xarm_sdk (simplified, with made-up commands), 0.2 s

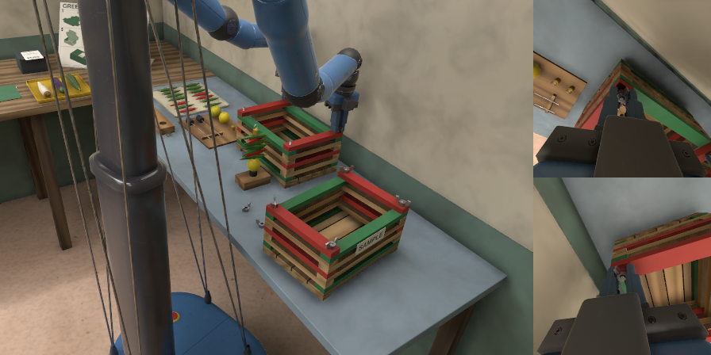R 592 -112 167, 0 0 -100, -92 40 0, 16. L 663 150 168, 0 0 -100, 21 -98 0, 16. Base. Camera -612 -785 843, 66 52 -55, 65 -76 7
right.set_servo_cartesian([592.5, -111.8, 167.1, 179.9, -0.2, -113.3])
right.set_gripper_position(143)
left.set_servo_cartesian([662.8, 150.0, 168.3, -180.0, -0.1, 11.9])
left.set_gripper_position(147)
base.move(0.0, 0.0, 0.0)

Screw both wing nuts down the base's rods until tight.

right.set_servo_cartesian([594.0, -110.0, 167.7, 179.9, -0.2, -129.3])
right.set_gripper_position(450)
left.set_servo_cartesian([663.1, 150.0, 168.0, -180.0, -0.1, -15.1])
left.set_gripper_position(0)
base.move(0.1, 0.1, 0.0)
